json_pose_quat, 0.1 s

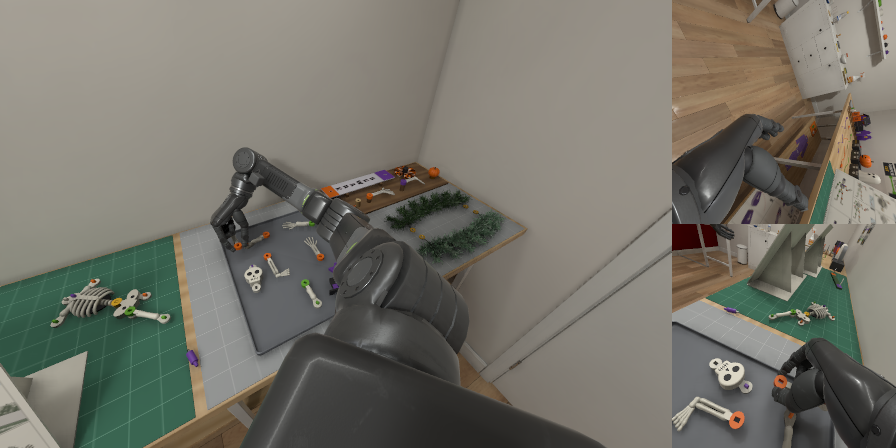R 438 -422 60, -30 22 -93, 59 81 0, 7, tips 15 31 124, 17 60 126, 6 44 66, -10 40 59, -21 39 53. L 404 608 102, 100 0 -6, 3 -82 57, 96, tips 15 12 123, 21 -106 124, 4 -106 125, -13 -107 122, -28 -104 102. Base. Head -69 41. Camera 32 -79 555, 25 -70 -66, -93 -36 2
{"right": {"position": [0.438, -0.422, 0.060], "rotation": [0.179, -0.305, -0.934, -0.059], "gripper": 0.007, "thumb": [0.015, 0.031, 0.124], "index": [0.017, 0.060, 0.126], "middle": [0.006, 0.044, 0.066], "ring": [-0.010, 0.040, 0.059], "little": [-0.021, 0.039, 0.053]}, "left": {"position": [0.404, 0.608, 0.102], "rotation": [0.203, 0.694, 0.216, 0.656], "gripper": 0.096, "thumb": [0.015, 0.012, 0.123], "index": [0.021, -0.106, 0.124], "middle": [0.004, -0.106, 0.125], "ring": [-0.013, -0.107, 0.122], "little": [-0.028, -0.104, 0.102]}, "base": [0.000, 0.000, 0.000], "head": [-1.208, 0.718]}

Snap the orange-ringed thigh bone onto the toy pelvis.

{"right": {"position": [0.450, -0.410, 0.090], "rotation": [0.173, -0.385, -0.903, -0.074], "gripper": 0.000, "thumb": [0.017, 0.048, 0.119], "index": [0.019, 0.042, 0.120], "middle": [0.006, 0.044, 0.063], "ring": [-0.010, 0.041, 0.057], "little": [-0.021, 0.040, 0.052]}}
